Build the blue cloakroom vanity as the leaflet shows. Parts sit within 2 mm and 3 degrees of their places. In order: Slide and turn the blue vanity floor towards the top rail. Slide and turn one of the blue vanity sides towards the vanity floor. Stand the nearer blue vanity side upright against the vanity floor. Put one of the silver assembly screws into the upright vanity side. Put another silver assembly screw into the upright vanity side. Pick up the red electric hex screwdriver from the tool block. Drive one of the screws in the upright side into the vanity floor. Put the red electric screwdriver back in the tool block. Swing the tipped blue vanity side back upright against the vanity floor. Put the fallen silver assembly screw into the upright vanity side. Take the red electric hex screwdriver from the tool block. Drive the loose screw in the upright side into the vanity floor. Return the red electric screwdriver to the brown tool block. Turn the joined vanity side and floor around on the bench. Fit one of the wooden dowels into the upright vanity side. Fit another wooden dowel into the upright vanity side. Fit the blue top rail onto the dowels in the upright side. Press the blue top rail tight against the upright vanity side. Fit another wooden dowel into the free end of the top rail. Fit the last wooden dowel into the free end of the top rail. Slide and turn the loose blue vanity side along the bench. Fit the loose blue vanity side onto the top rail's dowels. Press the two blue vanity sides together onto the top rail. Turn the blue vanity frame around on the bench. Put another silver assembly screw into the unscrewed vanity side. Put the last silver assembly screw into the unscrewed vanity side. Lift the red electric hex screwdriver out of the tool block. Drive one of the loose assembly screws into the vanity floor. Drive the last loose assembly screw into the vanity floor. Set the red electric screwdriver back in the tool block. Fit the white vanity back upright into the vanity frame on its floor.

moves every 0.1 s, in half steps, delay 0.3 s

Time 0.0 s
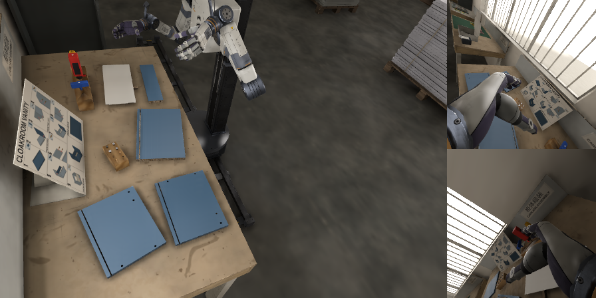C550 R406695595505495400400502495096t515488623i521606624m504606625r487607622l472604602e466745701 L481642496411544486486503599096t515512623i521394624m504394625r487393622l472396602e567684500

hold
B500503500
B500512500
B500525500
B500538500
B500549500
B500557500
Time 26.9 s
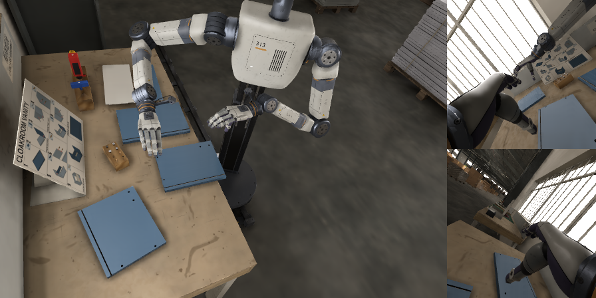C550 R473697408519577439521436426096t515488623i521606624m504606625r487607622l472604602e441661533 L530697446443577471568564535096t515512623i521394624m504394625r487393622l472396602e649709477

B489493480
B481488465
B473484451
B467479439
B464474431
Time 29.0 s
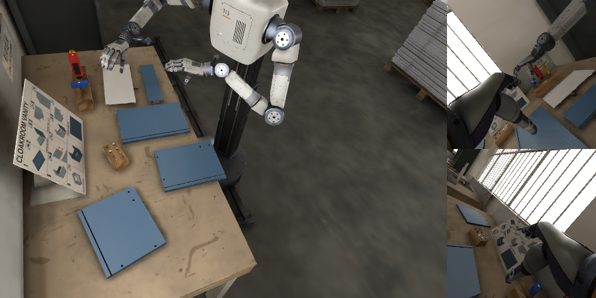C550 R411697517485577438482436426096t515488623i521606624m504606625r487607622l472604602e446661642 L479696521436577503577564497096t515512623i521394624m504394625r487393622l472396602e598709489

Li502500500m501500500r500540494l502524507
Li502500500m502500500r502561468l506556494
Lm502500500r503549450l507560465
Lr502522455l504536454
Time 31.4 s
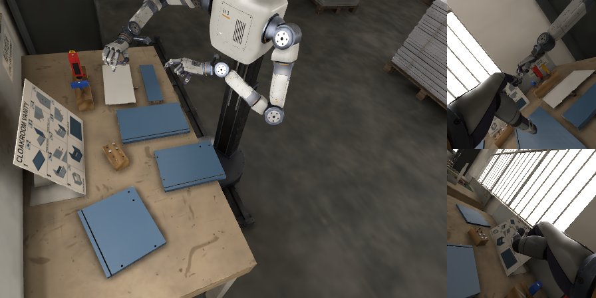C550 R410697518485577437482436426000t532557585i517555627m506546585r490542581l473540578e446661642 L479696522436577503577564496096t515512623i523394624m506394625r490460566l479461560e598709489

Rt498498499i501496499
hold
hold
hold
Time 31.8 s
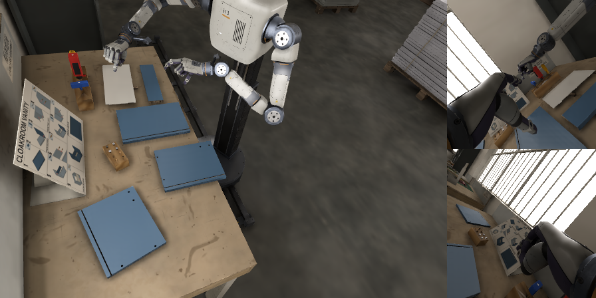C550 R410697518485577437482436426000t523546581i517551625m506544575r490540567l477539561e446661642 L479696522436577503577564496096t515512623i523394624m506394625r490460566l479461560e598709489

Ri500499500
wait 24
R513516487502492503500 L512510485499498506500t500483501i500515501m500512500
R531536474506484506500 L526522467498494511500
R557554466509480504500 L547536444496490517500t500486501i501512500m500512500
R573560470513482501500 L559542432496488519500t500487500i501511500m500512500
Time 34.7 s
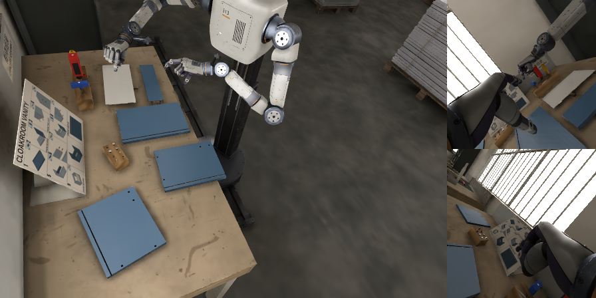C550 R410697518485577438482436425000t521544580i518548625m506544575r490541566l477539560e446663642 L479696522436576503576564496096t515511623i523395625m506394625r490460566l479461560e599709489

R574554486511488498500e433422474 L557542438495488518500t500486500i500512500m500512500
R560542505508496495500e432404475 L547536451495490515500i500512500m500512500
R548534517507502493500e457432480 L538532459496492512500t500497500i500505500m500510500
R552540522509506492500e480468487 L540534455497490514500t500498500i500504500m500505500
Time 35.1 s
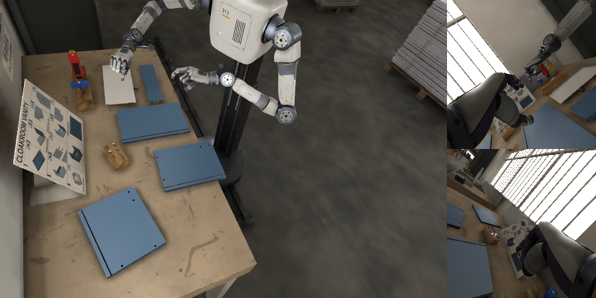C550 R422708512491581441493441420000t521544580i518548625m506544575r490541566l477539560e440660636 L488703510427569497569573500062t515490625i524415626m506412625r490460566l479461560e620705494

R569550530510508489500e494492494 L553544445496488517500t501500500i500502500m500501500
R583556542510512486500e501500502 L566552437496486519500t501488498i499508499m500505499r500500498l500499498
R586558554510516486500 L574558434496486519500t500498500i500502500m500502500r500500499l500500499
R580556563510518489500 L575560436496486519500t500501500i500498500r500500501
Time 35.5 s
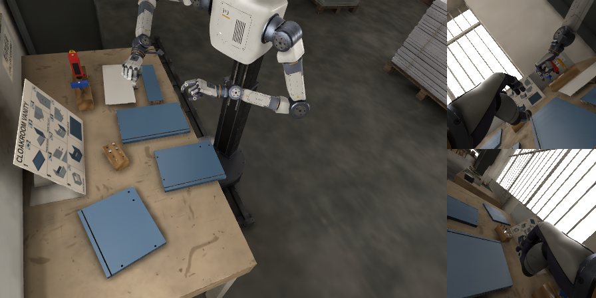C550 R433716515494584446489446417000t521544580i518548625m506544575r490541566l477539560e434651634 L496710500421561490561579502045t515483624i524424626m506423625r490460566l479461560e632702507

R573558570507518493500 L574562437497488518500r500500501l500500501
R564558575504518500500 L572562438497488518500t500503500i500498500
R555556583504518507500 L574564437496486519500
R545548585505516511500 L573566440496486519500
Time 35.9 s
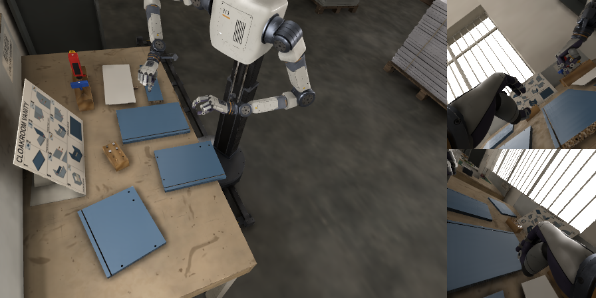C550 R450728526496588452475453416000t521544580i518548625m506544575r490541566l477539560e437653637 L511721487415550481550587505039t515480624i524426625m506425625r490460566l479461559e637699525

R532538572503512512500 L571566441495486522500
R519526549501508509500 L567566438496488524500
R508512523 L562572437494488528500
R500504504501502502500 L552572436493488530500
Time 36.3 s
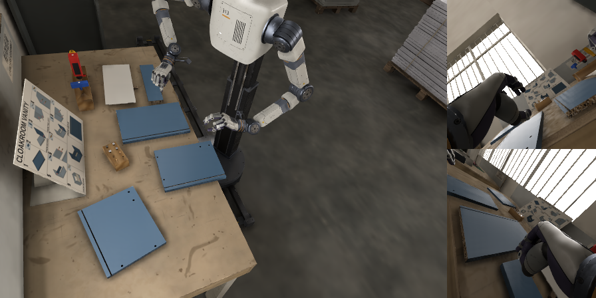C550 R460738543486588456467454418000t521544580i518548625m506544575r490541566l477539560e443657642 L526734474411538473537593507042t515482624i524425625m506425625r490460566l479461560e634701529

L540566439490490533500
R499500498 L527556445490492533500
L515542457491494527500
L507530470494496520500
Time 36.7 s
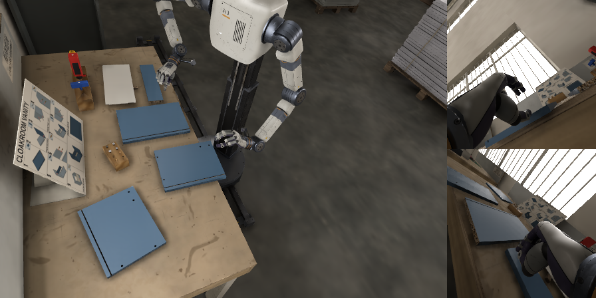C550 R462740547482588456466453419000t521544580i518548625m506544575r490541566l477539560e445658643 L539747462408518464518598505042t515482624i524425625m506425625r490460566l479461560e621708520

L498514482
hold
hold
hold
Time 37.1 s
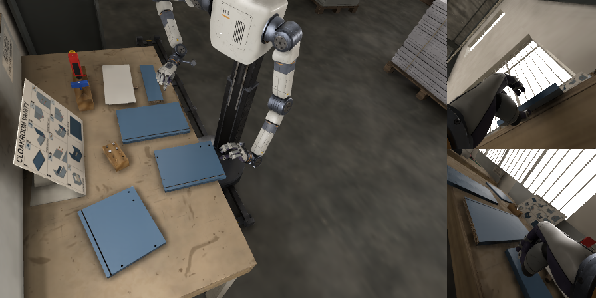C550 R462740547482588456466453419000t521544580i518548625m506544575r490541566l477539560e445657643 L542755454408500460500600500042t515482624i524425625m506425625r490460566l479461560e606712508

hold
hold
hold
R499502498 L499500498
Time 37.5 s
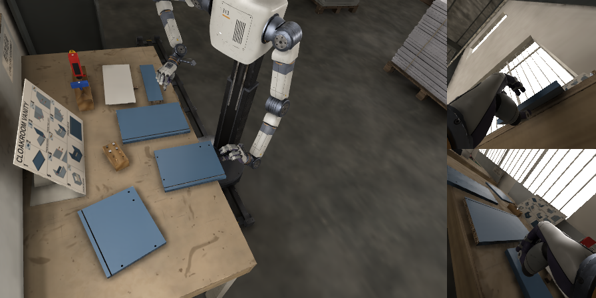C550 R462740547482588456466453419000t521544580i518548625m506544575r490541566l477539560e445657643 L542755454408500460500600500042t515482624i524425625m506425625r490460566l479461560e606712508

hold
hold
L498500497
L488498489501502502500
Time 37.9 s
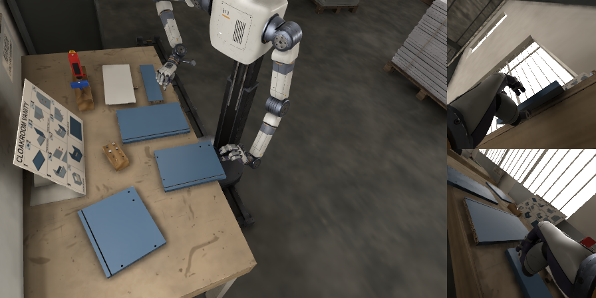C550 R462741547482588456466453419000t521544580i518548625m506544575r490541566l477539560e445658643 L542755454408500460500600500042t515482624i524425625m506425625r490460566l479461560e606712507

L475498480501504502500
L468498475500504500500
L467500474500504500500
L468500473500504500500
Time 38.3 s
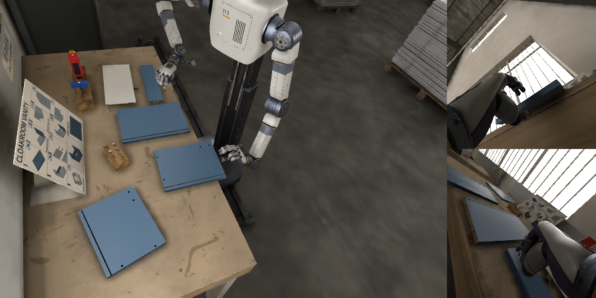C550 R462741547482588456466453419000t521544580i518548625m506544575r490541566l477539560e445658643 L539754452408500461500600500042t515482624i524425625m506425625r490460566l479461560e604712505

L470500474500504500500
L480500484
L491500494500502500500
L500500500
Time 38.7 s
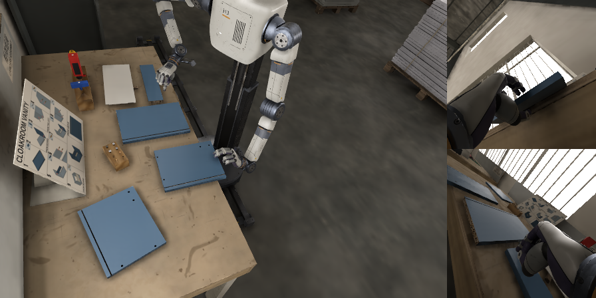C550 R462741547482588456466453419000t521544580i518548625m506544575r490541566l477539560e445658643 L533754447407500464500600500042t515482624i524425625m506425625r490460566l479461560e597712498

hold
hold
hold
hold
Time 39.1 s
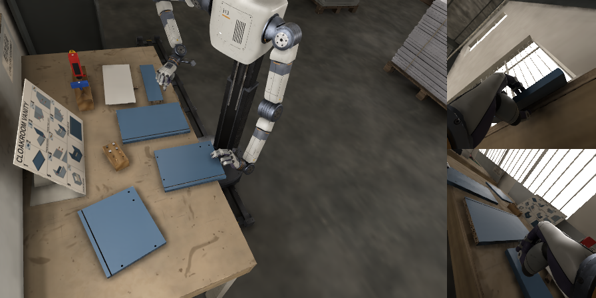C550 R462741547482588456466453419000t521544580i518548625m506544575r490541566l477539560e445658643 L532754446406500465500600500042t515482624i524425625m506425625r490460566l479461560e595712497

L503502501
hold
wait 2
Lt500495500i500505500m500505500
hold
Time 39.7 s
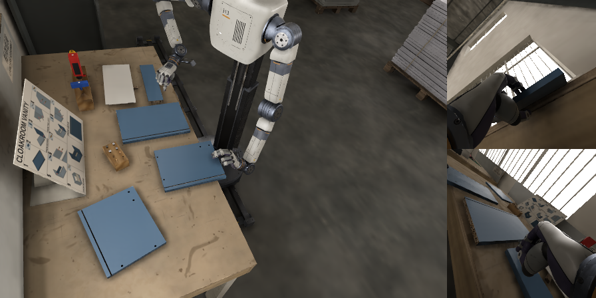C550 R462741547482588456466453419000t521544580i518548625m506544575r490541566l477539560e445658643 L532754446406500465500600500042t515482624i524425625m506425625r490460566l479461560e595712497

Lt500495500i500505500m500505500
Lt500496500i500505500m500505500
Lt500497500i500505500m500505500
Lt500497500i500505500m500505500
Lt500497500i500505500m500505500
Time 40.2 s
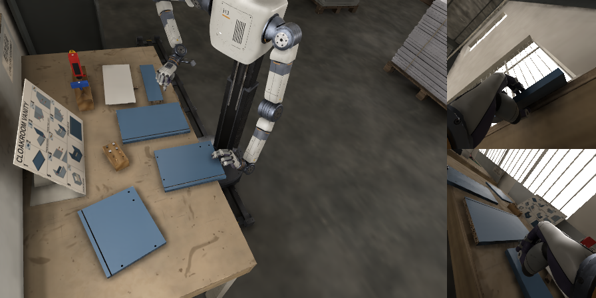C550 R462741547482588456466453419000t521544580i518548625m506544575r490541566l477539560e445658643 L532754446406500465500600500030t515476624i524431625m506431625r490460566l479461560e595712497

Lt500496500i500505500m500505500
Lt500496500i500505500m500505500
Lt500496500i500505500m500505500
Lt500496500i500501500m500500499
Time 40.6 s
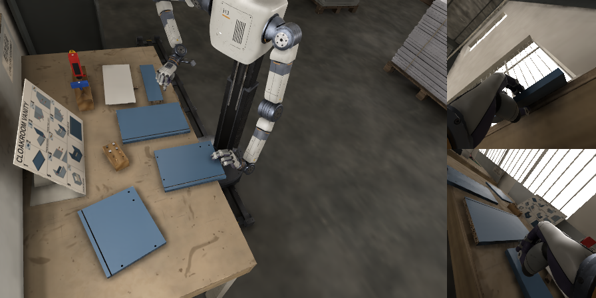C550 R462741547482588456466453419000t521544580i518548625m506544575r490541566l477539560e445658643 L532754446406500465500600500020t515472624i524437625m506438626r490460566l479461560e595712497

Lt500496500
Lt500496500
Lt500494498i499506498m500506498
Lt502480492i498514495m500513495r500500498l500500498
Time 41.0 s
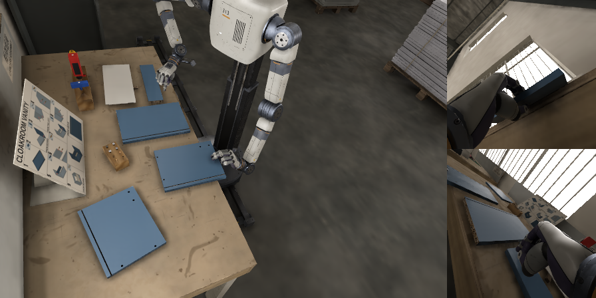C550 R462741547482588456466453419000t521544580i518548625m506544575r490541566l477539560e445658643 L532754446406500465500600500014t515467624i524438626m506438625r490460566l479461560e595712497

Lt504468485i497520492m499519492r500500497l501500497
Lt504465483i496521492m499519491r500500497
Lr500500497l501499497
Lt504465482i496520491r500500497
Lr500500497l500500498
Lr500500497l500500498
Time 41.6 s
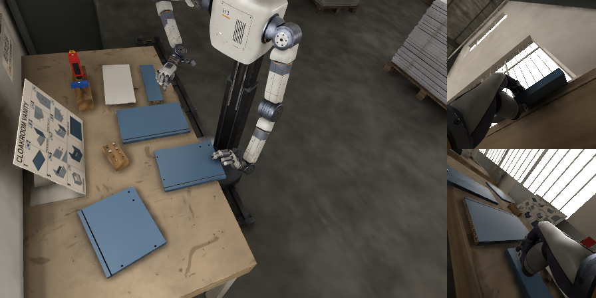C550 R462741547482588456466453419000t521544580i518548625m506544575r490541566l477539560e445658643 L532754446406499465499600500010t516466624i523441626m510441625r490460563l479461557e595712497

hold
L499494498502500496500r500499497l500499498
L497478499504500491500
L496460498505500482500
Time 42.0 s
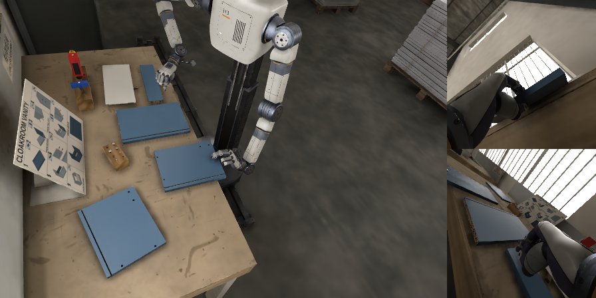C550 R462741547482588456466453419000t521544580i518548625m506544575r490541566l477539560e445658643 L532754446406499465499600500009t516466624i525441626m510441625r490460559l479460554e595712497

L493440497508500479500i496517492r500499499l500499499
L492428495510500475500
R500500500 L487420494511500472500
L480412494512500466500t505463481i496517493r499499499
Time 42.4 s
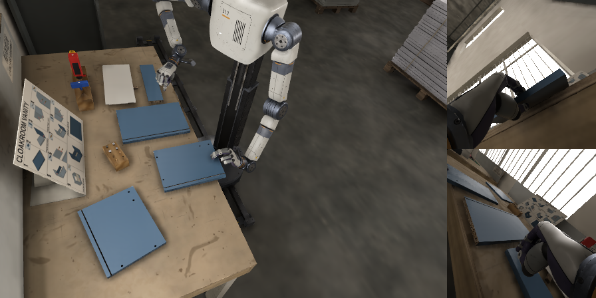C550 R462741547482588456466453419000t521544580i518548625m506544575r490541566l477539560e445658643 L531750445407509465508600503010t516467624i524443625m510442625r490459557l478459552e610711507

L473408491512500464500
L466406488512500464500
L460410485514500465500
L455414481515500464500
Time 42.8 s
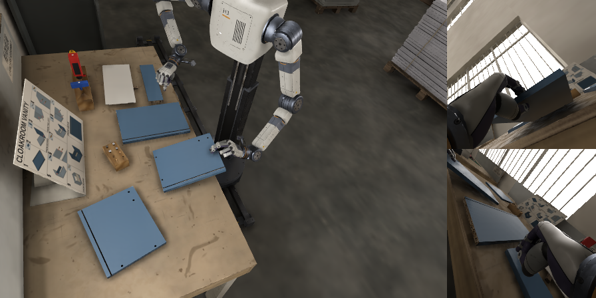C550 R462741547482588456466453419000t521544580i518548625m506544575r490541566l477539560e445658643 L528735444411531467529595511010t516467624i524442625m510442625r490458556l478458551e629705512

L449418480515500464500
L444420479514500465500
L443428477514500465500
L442436475512498466500m495518490r500499500e478414341
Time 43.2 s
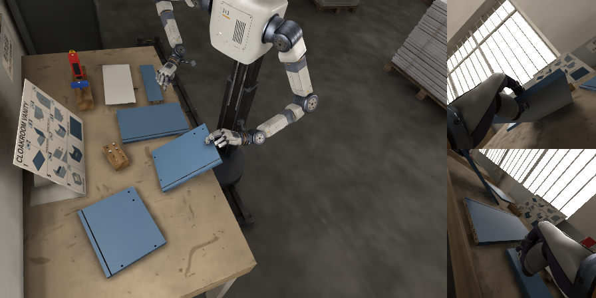C550 R462741547482588456466453419000t521544580i518548625m506544575r490541566l477539560e445658643 L520719441422556471552583520010t516467624i523442625m510442625r490458556l478458551e640695496

L443444474512498466500e456424364
L441448474512500466500e435440387
L435452472514500465500e420456404
L429454470514500465500
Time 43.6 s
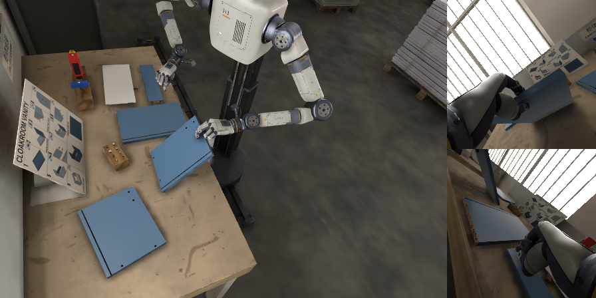C550 R462741547482588456466453419000t521544580i518548625m506544575r490541566l477539560e445658643 L509706437438575477570566527010t516467624i523442625m509442625r490458556l478458551e635680466

L421456469515500464500
L418462467515500464500
L415466466515500464500
L412464466514500463500
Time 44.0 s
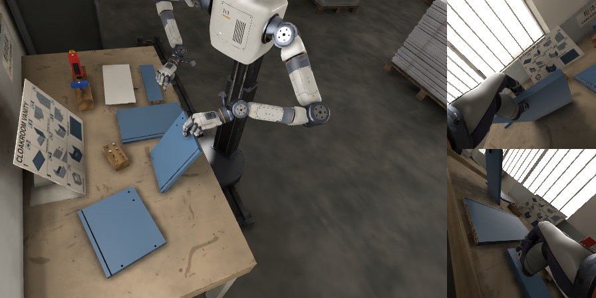C550 R462741547482588456466453419000t521544580i518548625m506544575r490541566l477539560e445658643 L497698432459590484584544532010t516467624i523442625m508442625r490457556l478458551e617671448

L414458469514500463500
L424450482513500468500
L446444504512500474500
L481450545508502483500
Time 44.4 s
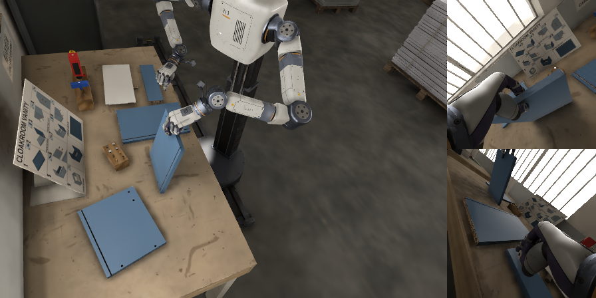C550 R462741547482588456466453419000t521544580i518548625m506544575r490541566l477539560e445658643 L481692426483598494592518535010t516467624i523442625m508442625r490457556l478458551e589664440

L513464580505502490500
L531476601504502495500
L538482604505502497500
L538484609505502497500
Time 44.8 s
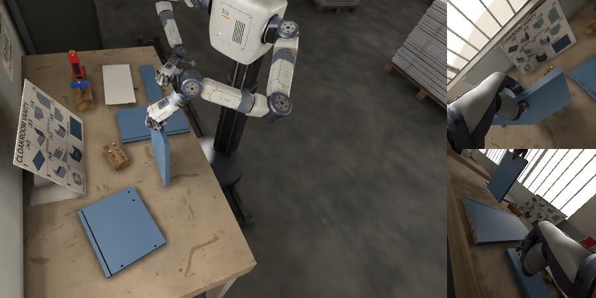C550 R461741547482588456466453419000t521544580i518548625m506544575r490541566l477539560e445658643 L472684430500600502594499535010t517466624i523441626m508442625r490457556l478458551e576657438

L535484608504502495500e504502500
L533486612e496500500
L534488609502500496500e486504504
L531490613500498496500e475496502
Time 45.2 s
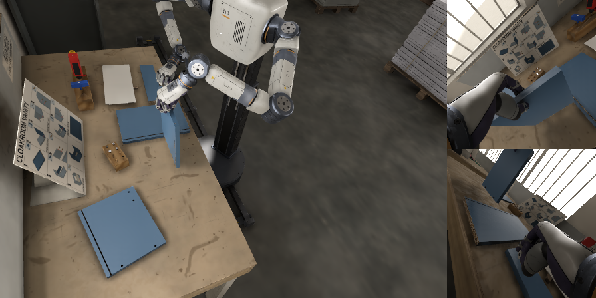C550 R462741547482588456466453419000t521544580i518548625m506544575r490541566l477539560e445658643 L480681451503600504594496533010t517466624i523441626m508442625r490457556l478458551e578659438

L529492612e462490503
L525494614498496497500e446494508
L522496616495496496500e428500517
L516498615493496497500e415498526
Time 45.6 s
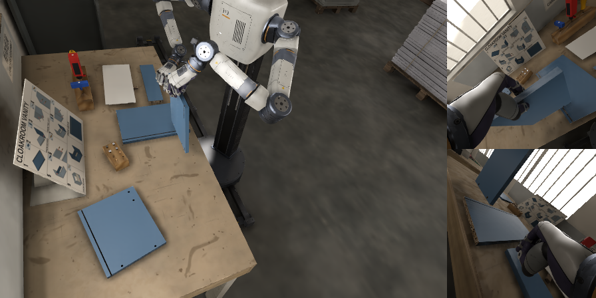C550 R462741547482588456466453419000t521544580i518548625m506544575r490541566l477539560e445658643 L487679473505600504594494534010t517466624i523441626m508442625r490457556l478458551e574658439

L513504615493496500500e411472521
L520512613494498506500e416450518
L524520601496498509500e427440516
L521530570501500509500e458462508
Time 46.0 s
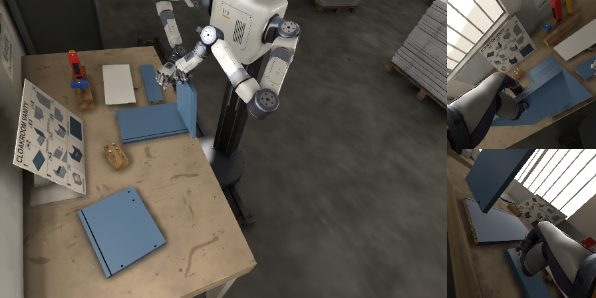C550 R462741547482588456466453419000t521544580i518548625m506544575r490541566l477539560e445658643 L491680496506600501593494537010t517466624i523441626m508442625r490457556l478458551e558657443

L512536537504502507500e487494506
L504534510e506512501
L499524498e507510500
hold
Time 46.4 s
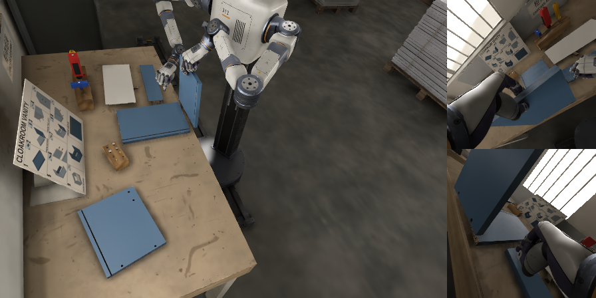C550 R462741547482588456466453419000t521544580i518548625m506544575r490541566l477539560e445658643 L495685514500600499593500537010t517466624i523441626m508442625r490457556l478458551e549649446

L497500499
hold
hold
hold
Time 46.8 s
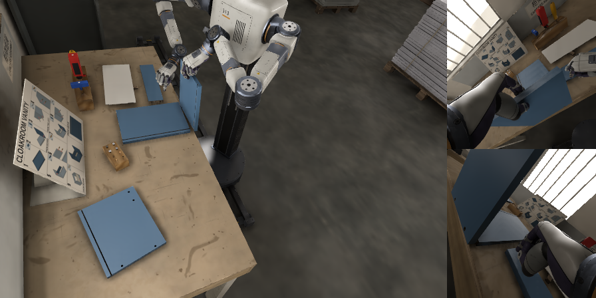C550 R462741547482588456466453419000t521544580i518548625m506544575r490541566l477539560e445658643 L495690514499600500593500537010t517466624i523441626m508442625r490457556l478458551e550651446

hold
hold
L500494500
hold
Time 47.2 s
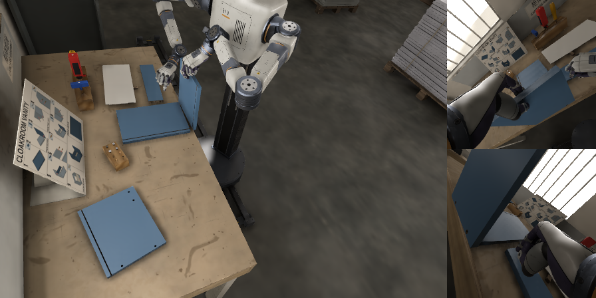C550 R462741547482588456466453419000t521544580i518548625m506544575r490541566l477539560e445658643 L495690514499600500593500537010t517466624i523441626m508442625r490457556l478458551e550651446

hold
hold
L499498498500504500500
L498500497499508503500
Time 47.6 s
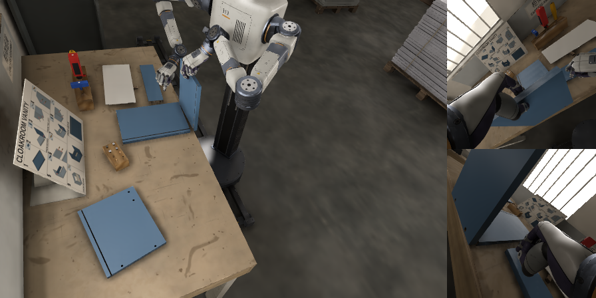C550 R462741547482588456466453419000t521544580i518548625m506544575r490541566l477539560e445658643 L495689514499600500593500537010t517466624i523441626m508442625r490457556l478458551e550651446

L498502497500510504500
L498502497500510504500
hold
hold
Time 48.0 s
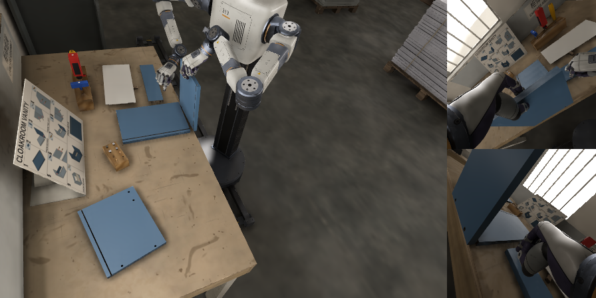C550 R462741547482588456466453419000t521544580i518548625m506544575r490541566l477539560e445658643 L494690513498600500594501534010t517466624i523441626m508442625r490457556l478458551e552651445

hold
hold
hold
L499496503
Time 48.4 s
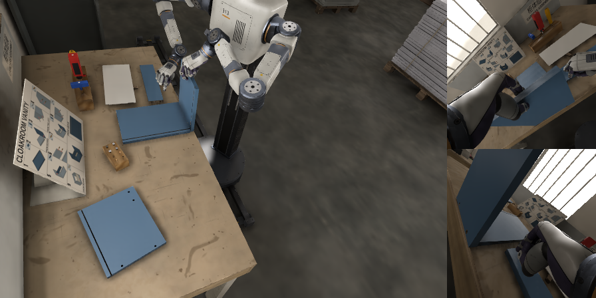C550 R462741547482588456466453419000t521544580i518548625m506544575r490541566l477539560e445658643 L494691513497600500595503530010t517466624i523441626m508442625r490457556l478458551e553651444

hold
hold
hold
L500498500
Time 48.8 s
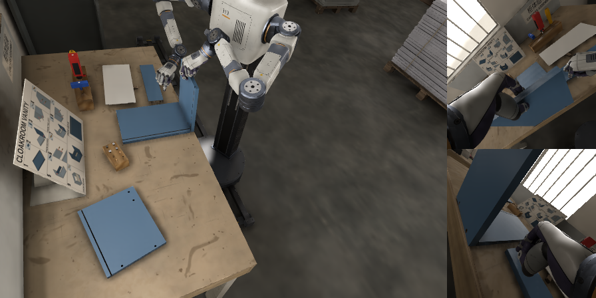C550 R462741547482588456466453419000t521544580i518548625m506544575r490541566l477539560e445658643 L494691513497600500595503530010t517466624i523441626m508442625r490457556l478458551e553651444

L497500499t503465482
L497502499
L499502498498502501500
L500502500
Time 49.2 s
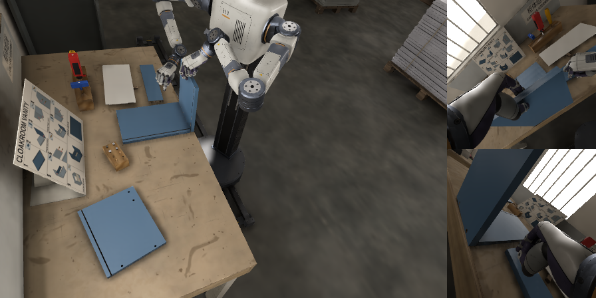C550 R462741547482588456466453419000t521544580i518548625m506544575r490541566l477539560e445658643 L494691513497600500595503530010t517466624i523441626m508442625r490457556l478458551e553651444

L502500499500500500500
hold
L500498500
hold
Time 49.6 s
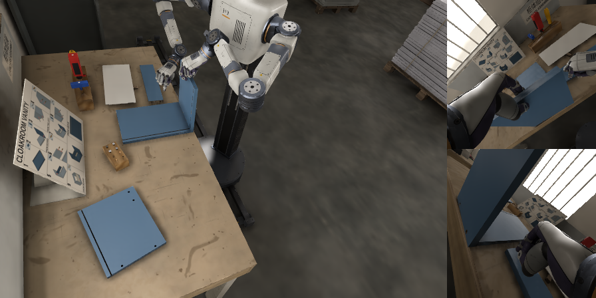C550 R462741547482588456466453419000t521544580i518548625m506544575r490541566l477539560e445658643 L493692513497600500595503530010t517466624i523441626m508442625r490457556l478458551e553652444

hold
L499498498
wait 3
L502502499t501481493i499509497m498509496
Lt499500500i500501500m500501500
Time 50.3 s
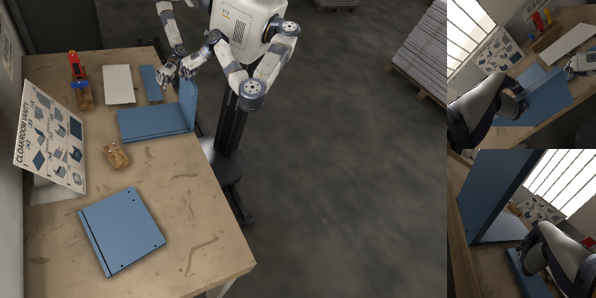C550 R462741547482588456466453419000t521544580i518548625m506544575r490541566l477539560e445658643 L493692513497600500595503530010t517466624i523441626m508442625r490457556l478458551e553652444

L502502499t500502500i500498500m500498500
Lt500503500i499496500m501496500
Lt500508499i500489499m500489499r500501502l500501501
Lt499515500i500485499m499485500r500502504l500500503
Lt499511500i500489499m498489500r500501503l500501504
Lt499505500i500495500r500501506
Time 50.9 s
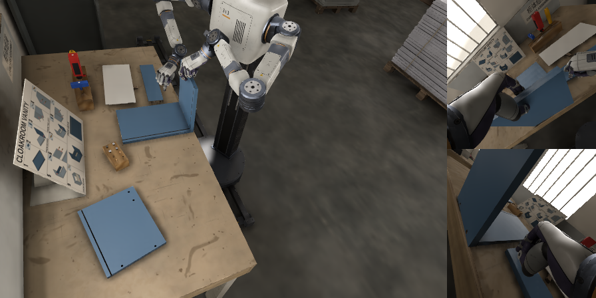C550 R462741547482588456466453419000t521544580i518548625m506544575r490541566l477539560e445658643 L493692513497600500595503530017t517470624i523438626m509438625r490457556l478458551e553652444

Lt499500500l501503504
Li500501500r500501505l501502503
Lr500500502l501501503
Lr500500502
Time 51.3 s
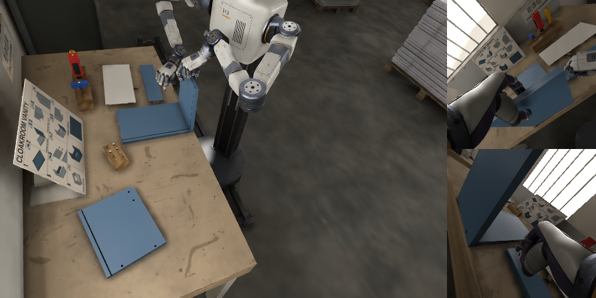C550 R462741547482588456466453419000t521544580i518548625m506544575r490541566l477539560e445658643 L493692513497600500595503530041t516481624i523425625m507426625r490459562l478460555e553652444

hold
hold
hold
hold
